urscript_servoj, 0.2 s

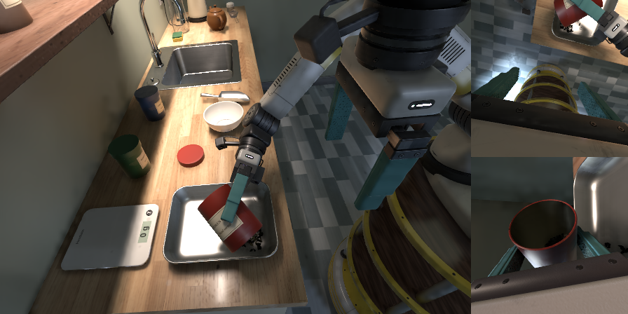R joints 12 44 13 96 84 52 -67, 735 42 1038, 38 89 -26, 18 -35 -92, 85. L joints -16 14 1 79 -9 90 17, 546 83 1242, 0 0 -100, 0 -100 0, 110. Camera 685 286 1487, 4 -68 -73, -100 3 -9
servoj([0.2122, 0.7689, 0.2224, 1.6796, 1.4692, 0.9030, -1.1625]) # right
rq_move(58) # right
servoj([-0.2772, 0.2425, 0.0137, 1.3758, -0.1570, 1.5677, 0.2939]) # left
rq_move(0) # left

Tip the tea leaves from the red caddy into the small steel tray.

servoj([0.2169, 0.7773, 0.2256, 1.6755, 1.4731, 0.9165, -1.1151]) # right
rq_move(81) # right
